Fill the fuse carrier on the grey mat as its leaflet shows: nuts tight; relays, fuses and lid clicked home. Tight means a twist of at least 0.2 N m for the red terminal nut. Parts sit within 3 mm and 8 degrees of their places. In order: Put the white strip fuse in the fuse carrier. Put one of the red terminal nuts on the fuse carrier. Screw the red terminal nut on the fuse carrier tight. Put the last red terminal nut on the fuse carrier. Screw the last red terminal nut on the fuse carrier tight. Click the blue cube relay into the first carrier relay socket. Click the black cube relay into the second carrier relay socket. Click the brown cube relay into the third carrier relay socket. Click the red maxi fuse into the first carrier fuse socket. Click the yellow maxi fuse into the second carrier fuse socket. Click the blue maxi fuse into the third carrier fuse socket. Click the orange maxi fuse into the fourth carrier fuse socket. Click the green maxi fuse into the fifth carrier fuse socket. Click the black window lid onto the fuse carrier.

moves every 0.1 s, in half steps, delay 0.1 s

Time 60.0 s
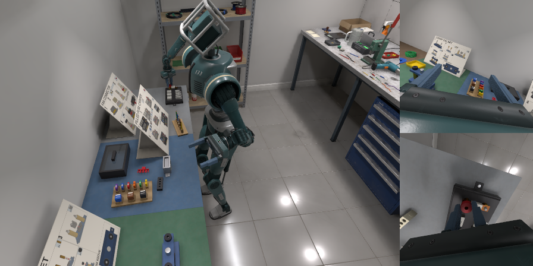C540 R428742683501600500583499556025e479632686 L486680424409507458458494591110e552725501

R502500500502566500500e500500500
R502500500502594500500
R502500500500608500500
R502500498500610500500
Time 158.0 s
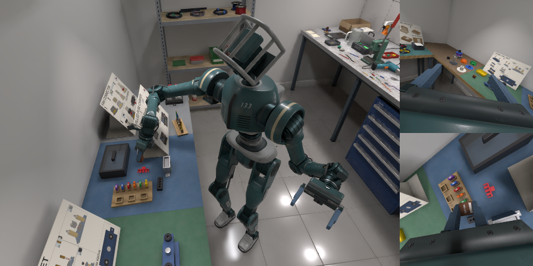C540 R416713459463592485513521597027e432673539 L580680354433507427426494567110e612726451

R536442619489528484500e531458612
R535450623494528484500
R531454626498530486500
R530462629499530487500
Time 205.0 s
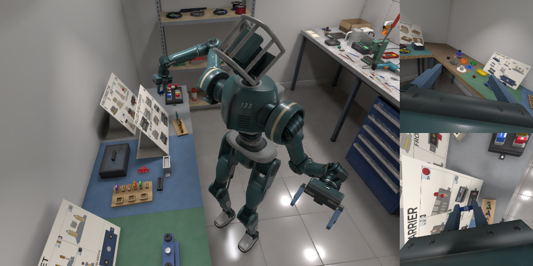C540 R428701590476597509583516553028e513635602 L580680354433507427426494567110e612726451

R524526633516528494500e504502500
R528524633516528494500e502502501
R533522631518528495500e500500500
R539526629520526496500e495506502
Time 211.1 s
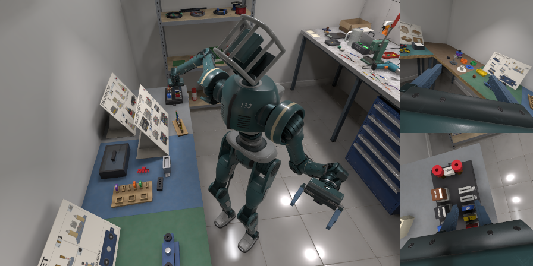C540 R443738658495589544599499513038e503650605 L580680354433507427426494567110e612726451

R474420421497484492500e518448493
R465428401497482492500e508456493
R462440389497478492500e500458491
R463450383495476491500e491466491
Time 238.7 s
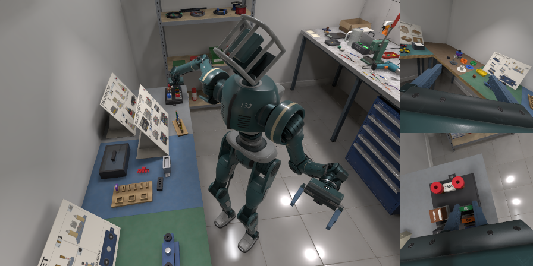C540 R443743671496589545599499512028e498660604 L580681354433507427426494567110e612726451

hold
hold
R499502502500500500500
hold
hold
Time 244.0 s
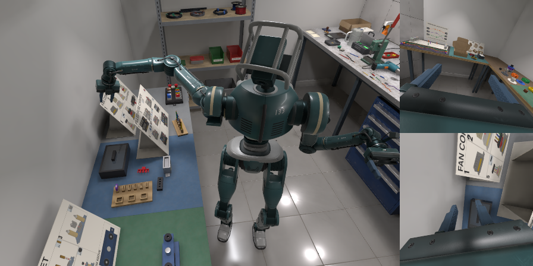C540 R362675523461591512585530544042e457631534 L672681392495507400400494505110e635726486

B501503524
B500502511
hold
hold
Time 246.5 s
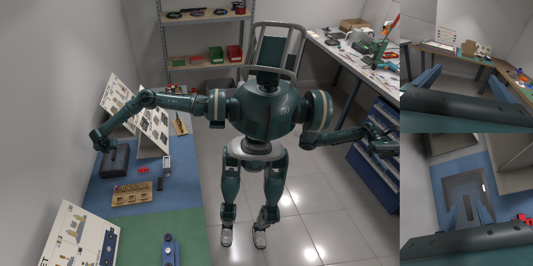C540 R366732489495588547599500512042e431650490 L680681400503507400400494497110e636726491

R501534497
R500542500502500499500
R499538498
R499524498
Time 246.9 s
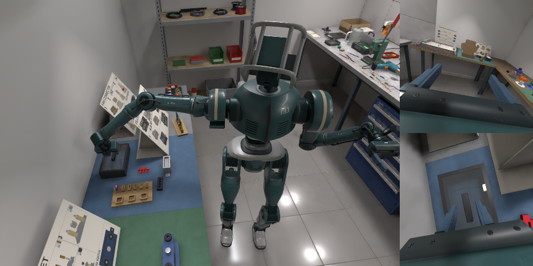C540 R367738489495588547599500512042e430653486 L680681400503507400400494497110e636726491

R500508500
hold
R500498500500500500467
hold
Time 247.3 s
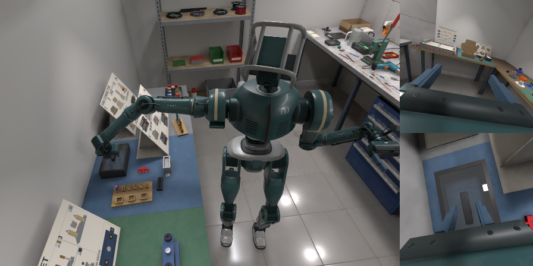C540 R367741489495588547599500511042e430654484 L680681400503507400400494497110e636726491

R500500500
hold
hold
hold
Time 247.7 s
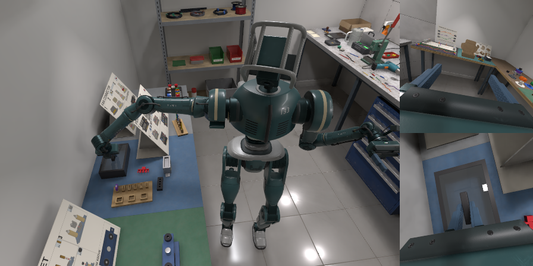C540 R367741489495588547599499511016e430654484 L680681400503507400400494497110e636726491

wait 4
R501502502
hold
hold
R501480502
R503456503
R507424506
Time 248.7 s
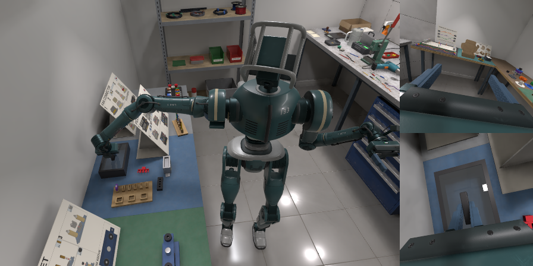C540 R367739489495588547599499512015e430653485 L680681399503507400400494497110e636726491

R511402506e517462560
R517388510e524458566
R525384514e527454562
R531380518e529452557
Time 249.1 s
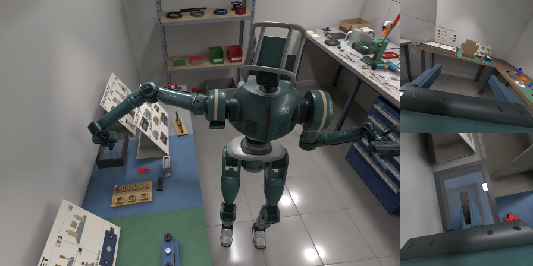C540 R369718490494588547599500512015e434645497 L680681400503507400400494497110e636726491

R533382517
R531382518
R530382516
R530382516
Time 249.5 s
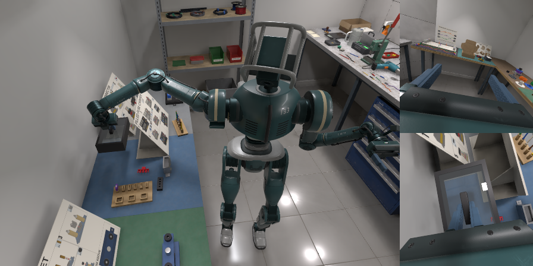C540 R376693494494588547599500512015e441635508 L680681400503507400400494497110e636726491

R532384515e535442516
R530392516e536432505
R525404514e533436497
R518428508e525456497
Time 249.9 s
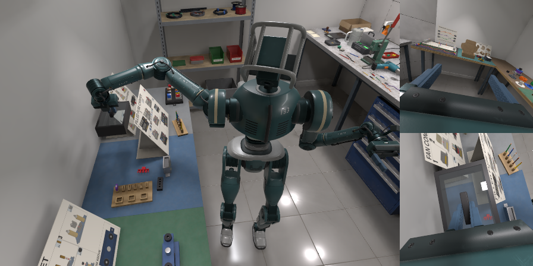C540 R382669497495588547599500512015e448623511 L680681400503507400400494497110e636726491

R513450506
R506476504
hold
R500500500
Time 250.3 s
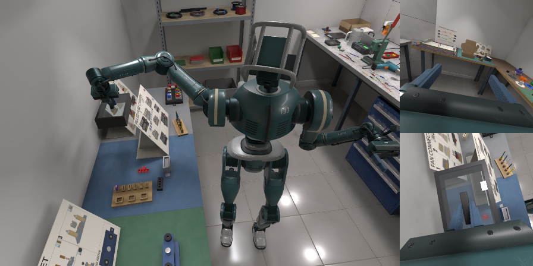C540 R385660498495588547599500511015e452616511 L680681400503507400400494497110e636726491

hold
B500500499
R500498500 B499499494
B498498483
B497497470
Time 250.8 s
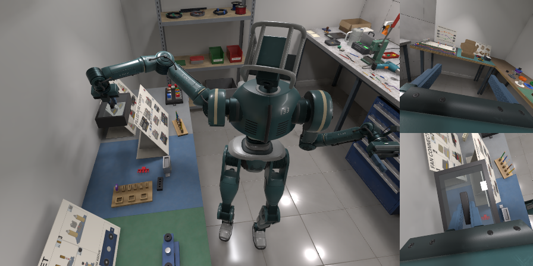C540 R385660500495588548599500510015e452616512 L679681398502507400400494498110e636726491

B495497458
B494496448
B492495439
B492494431
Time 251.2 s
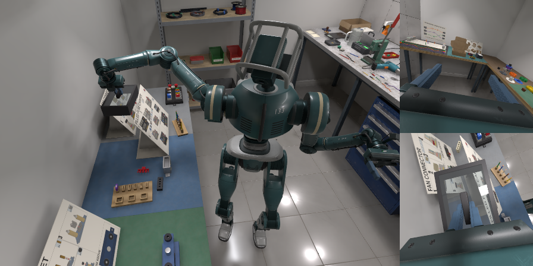C540 R388660526502588548600500497015e455616526 L666681386489507401401494511110e635726485

B491494426
B491494422
B490494421
B491493421
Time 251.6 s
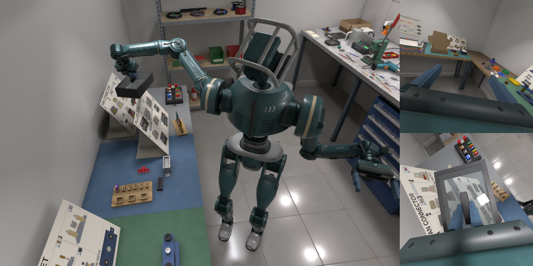C540 R400660568512588546597500475015e465616553 L641681371467507406406494533110e633726474

B491493424
B492494428
B492495435
B493496444
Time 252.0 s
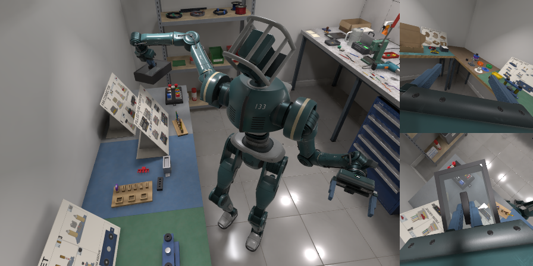C540 R421660607522588542589500455015e482616577 L612680361447507415415494552110e627726463

B494496454
B496497465
B498498476
B499499489
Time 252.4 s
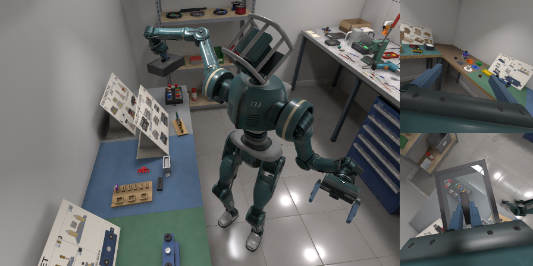C540 R437660626527588539583500444015e495616591 L596680358437507423422494563110e623726457

hold
hold
hold
hold
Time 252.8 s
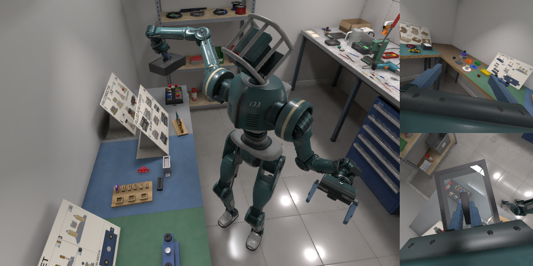C540 R438660627527588539582500443015e497616592 L595681358436507423423494564110e622726456

R499512511499490502500
R497528523497480501500
R498552544497474501500
R497574559497472501500
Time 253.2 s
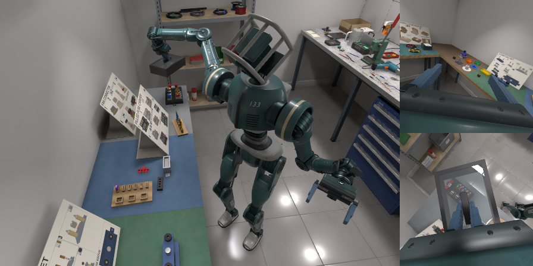C540 R438664631523589540587499451015e499617594 L595681358436507423423494564110e622726456

R495590572497468501500
R494596578499462502500
R495598580499460502500
R496598579501458503500e509556522
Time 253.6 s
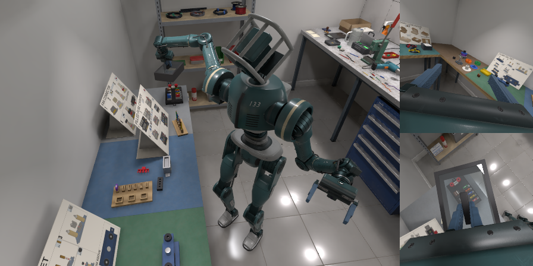C540 R437684646512590543597499474015e501626598 L594681358436507423423494564110e622726456

R496598579504458502500e505560521
R495598576504460500500e501564516
R496596561504468500500
R497590541504478500500
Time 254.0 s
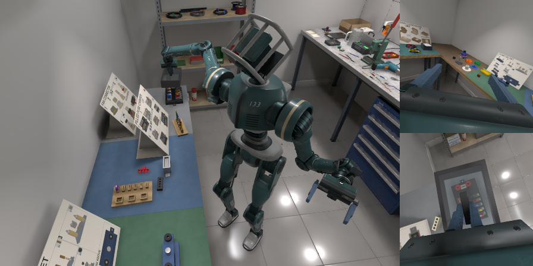C540 R436705662499589545600499503015e502638602 L595680358436507423423494564110e622726456

R498572521502488501500
R498550508502494501500
R502526501
hold
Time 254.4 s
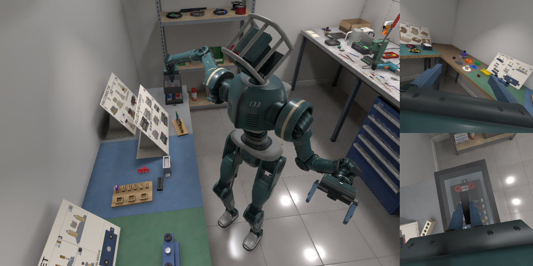C540 R436719666495588547599500512015e500647603 L595680358436507423423494564110e622726456

hold
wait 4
R498496499
hold
hold
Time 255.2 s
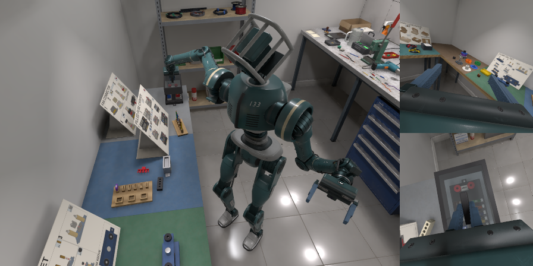C540 R436719666495588547599500512015e500647603 L595681358436507423423494564110e622726456

hold
R497514496
R496528496498500499500
R496538496
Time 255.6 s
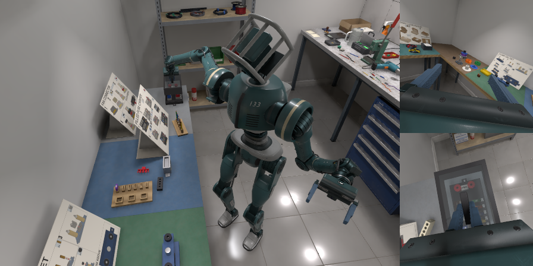C540 R436721666495588546599500512015e499647603 L595681358436507423423494564110e622726456

R499540497
R501538498
R502530501
R502516501
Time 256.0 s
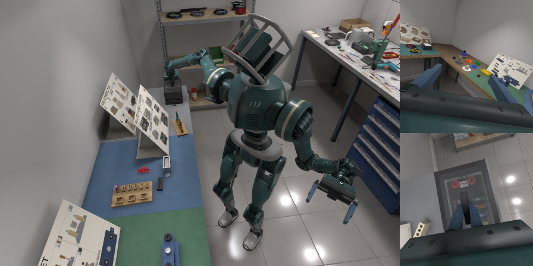C540 R435729666495589546599499512015e497651603 L595681358436507423423494564110e622726456

hold
hold
R501500498501500498500
R499504497
R498508499
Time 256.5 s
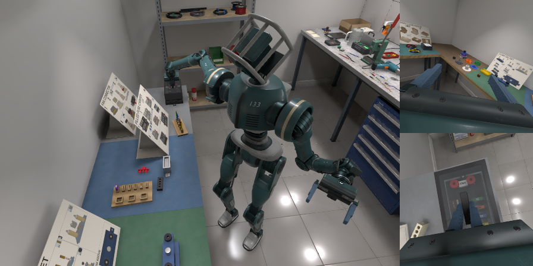C540 R436731665496589546599499512015e496652603 L595681358436507423423494564110e622726456

R498510499502500501500
R500510500
R501508498
R500508500
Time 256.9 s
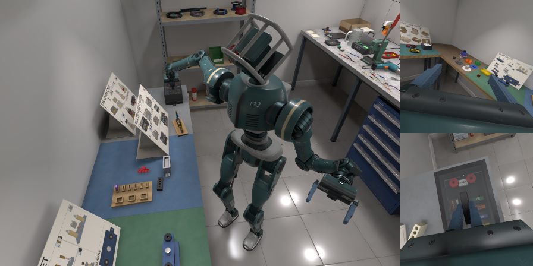C540 R435733665495588547599499512015e495653603 L595681358436507423423494564110e622726456

R500510500
R500510500e499512502
R500510500
R500512500
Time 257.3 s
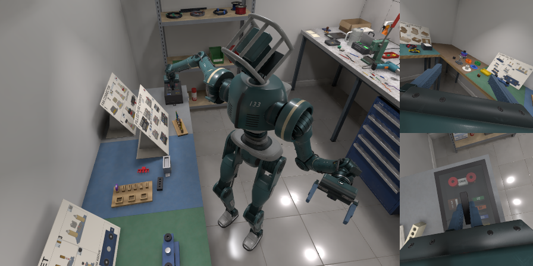C540 R435735665495588547599499512015e495654603 L595681358436507423423494564110e622726456

R500516500
R500520500
R500524500
R500528500
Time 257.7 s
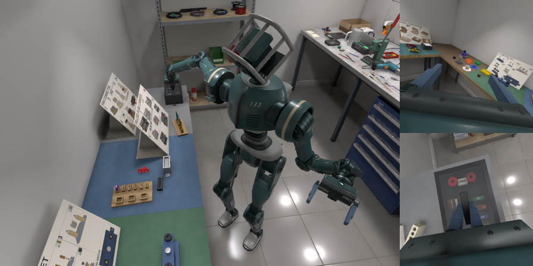C540 R435735665495588547599499512015e495655603 L595681358436507423423494564110e622726456

R500532500
R500536500
R500540500
R496508504498500499500
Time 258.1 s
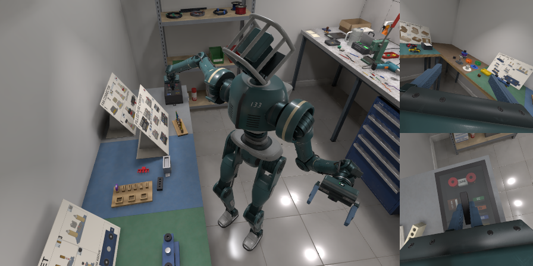C540 R435735665495587549599500512015e494655602 L595681357436508423423494564110e622726456

hold
R497508505
hold
hold
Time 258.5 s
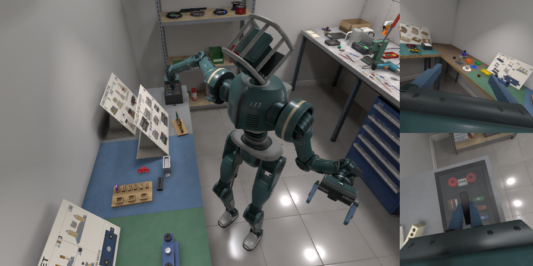C540 R435735665495587549599499512015e495655603 L595681358436507423423494564110e622726456

L498498504
R499502502500500500500
hold
hold
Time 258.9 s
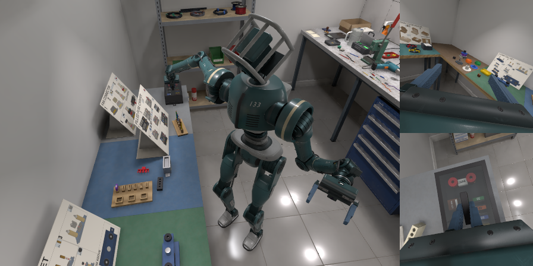C540 R435735665495587549599499512015e495654603 L595681358436507423423494564110e622726456

hold
hold
R500500500
hold
hold
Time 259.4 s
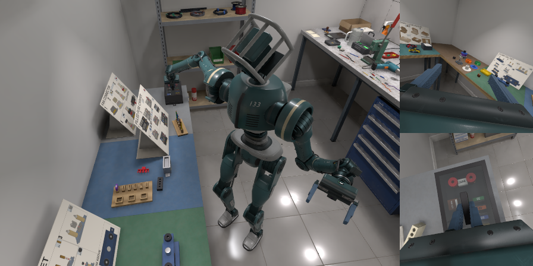C540 R435735665495587549599499512015e495654603 L595681358436507423423494564110e622726456

hold
R500502500500500500520
hold
hold
hold
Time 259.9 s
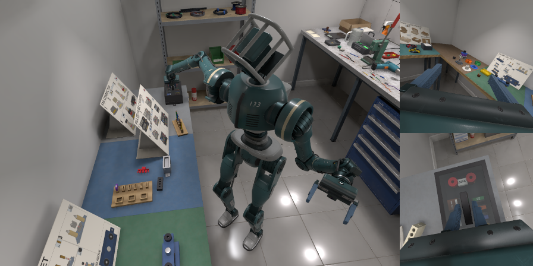C540 R435735665495587549599499512030e495654603 L595681358436507423423494564110e622726456

R499494502
R498480504
R499462502500500500540
R505440494497500501540
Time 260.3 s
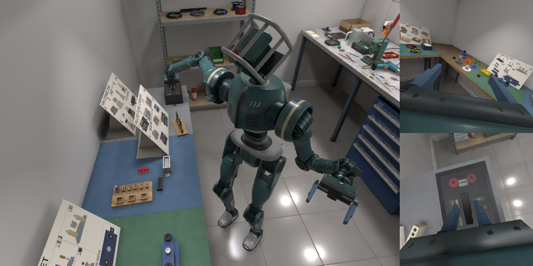C540 R435733666495587549599499512035e495653603 L595681358436507423423494564110e622726456

R513422479497500501540
R524414461500500500540e557438502
R531416448500500500540e564438498
R530426450500500500533e559446494
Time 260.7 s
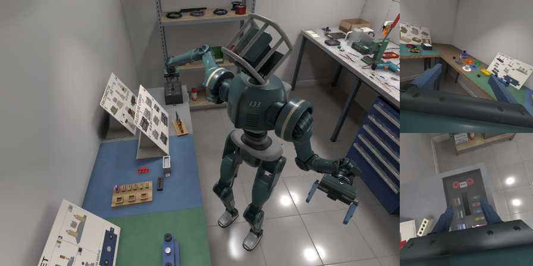C540 R438718661495588548599500512067e503643603 L595681358436507423423494564110e622726456

R524440456
R518458469
R513474479
hold
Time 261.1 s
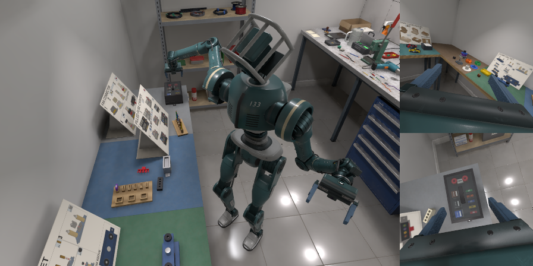C540 R443705652495587548599500512100e513633602 L595681358436507423423494564110e622726456

R502498496
hold
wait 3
R499502502
hold
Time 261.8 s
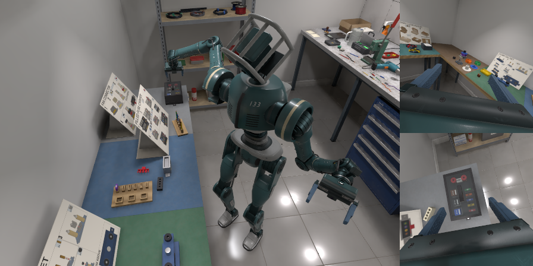C540 R444704651495588548599499512100e514632601 L595681358436507423423494564110e622726456

R500502500
hold
hold
hold
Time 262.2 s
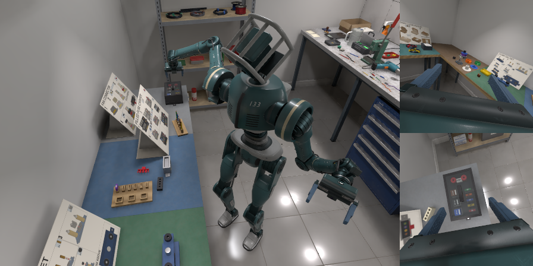C540 R444704651495588548599499512100e514632601 L595681358436507423423494564110e622726456

hold
hold
hold
hold
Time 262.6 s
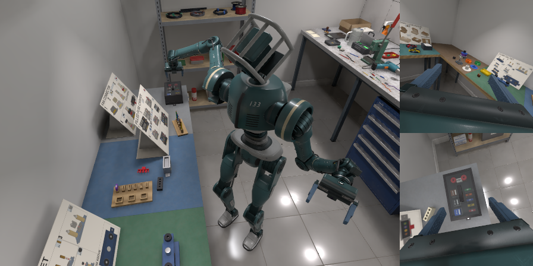C540 R444704651495588548599499512100e514632601 L595681358436507423423494564110e622726456

done
